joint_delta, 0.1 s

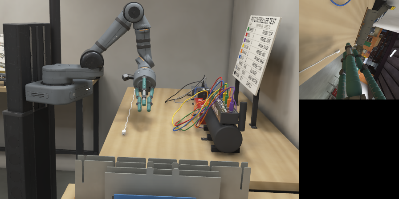R joints -23 -5 32 141 -99 72 5, 512 -61 956, 31 -81 -49, 88 5 47, 28. Torso joints 728. Base. Camera 1033 -1457 1347, -33 92 -23, 94 34 3

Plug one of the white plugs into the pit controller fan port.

R502498504512499493518500 B500500500
